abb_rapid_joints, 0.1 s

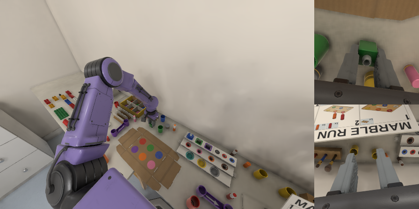R joints 170 -19 -29 112 48 -83 -22, 417 -339 319, 0 1 -100, -18 98 1, 33. L joints 132 26 1 99 -22 -40 13, 494 358 32, 0 0 -100, 9 100 0, 28. Torso joints 714. Base. Head 35 42. Camera 119 48 657, 61 43 -67, 57 -82 0
T_ROB_R: MoveAbsJ [169.6,-19.4,-28.6,111.7,47.8,-83.0,-22.2], vmax, fine, tool0;
T_ROB_R: g_MoveTo 32.6;
T_ROB_L: MoveAbsJ [132.0,25.5,0.6,99.1,-21.7,-39.8,13.1], vmax, fine, tool0;
T_ROB_L: g_MoveTo 27.5;
Set_torso [713.9];
Set_base [0.0,0.0,0.0];
Set_head [34.9,41.9];

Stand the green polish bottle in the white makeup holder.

T_ROB_R: MoveAbsJ [169.7,-19.4,-28.6,111.8,47.7,-83.0,-22.3], vmax, fine, tool0;
T_ROB_L: MoveAbsJ [137.4,25.5,0.3,101.0,-20.3,-43.8,14.4], vmax, fine, tool0;
T_ROB_L: g_MoveTo 0.6;
Set_base [-0.1,0.0,0.0];
Set_head [34.8,42.0];
